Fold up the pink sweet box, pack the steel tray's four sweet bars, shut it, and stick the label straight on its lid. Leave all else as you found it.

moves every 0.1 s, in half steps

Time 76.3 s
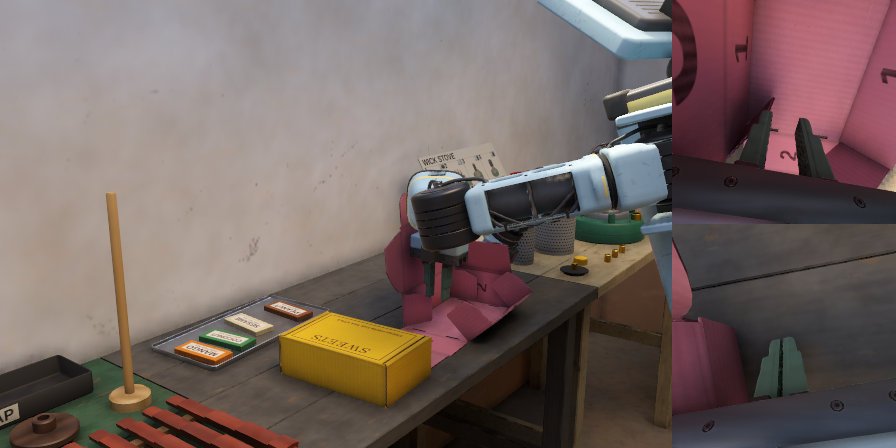C514 R581639656458589517556510582000e667574681 L549629604498600502578502438026e542567526

R548476537439472505500 L506504499498496499500
R545460533442478500500e593484524 L512500496497490498500
R543444529448484494500e570496511 L515500496496488495528
R542422521463490483500 L518512495
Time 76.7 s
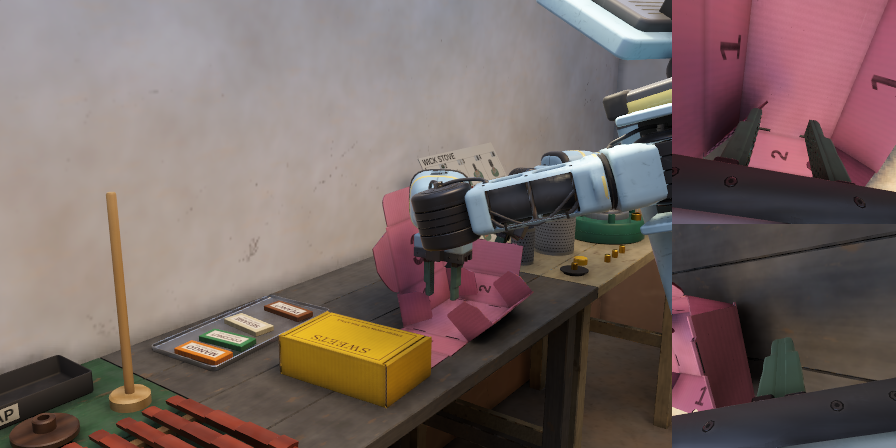C514 R591630664461588475545542578000e687570688 L552628603500600500582500443053e542568527

R536398515480496472500 L518530495498498499540
R524390507497500464500 L512552493498498499532e506518499
R510402499512502465540 L505568489
R496438488513502477500 L499554497
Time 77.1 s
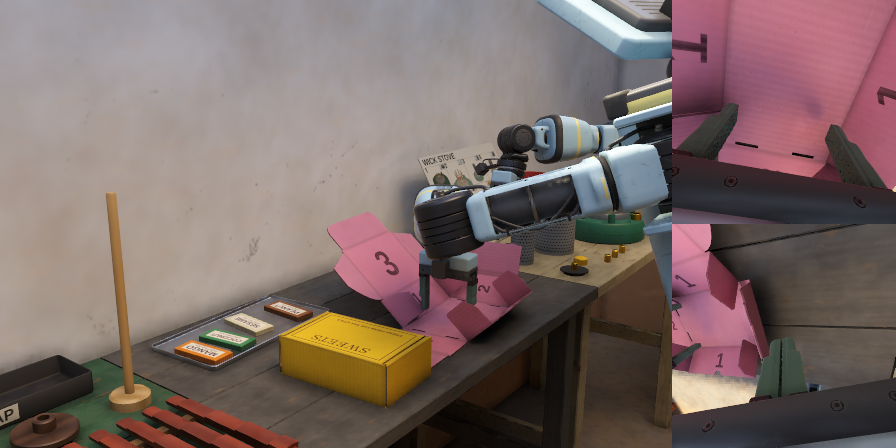C514 R595607664481595474554532578008e683560690 L554638602500600500582500443091e543571527

R492474480507500490500 L501546498
R490490479505500496500 L502538501
R486490478504500498500 L502530501
R484492477504500498500 L501520498
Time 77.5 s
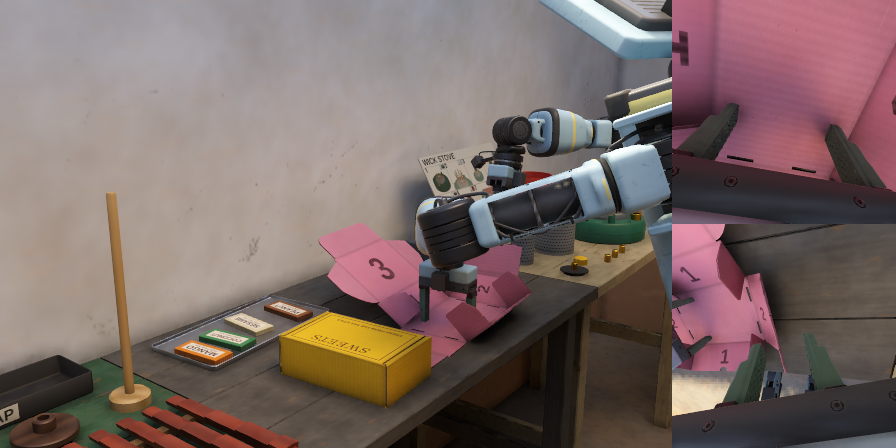C514 R592604659484596477555528579040e677557689 L554644602500600500582500443091e544575527

R485494480502500497500 L505520503
R486492481502500497500 L517520521
R487492484 L532520543
R490494486503500499500 L543520555
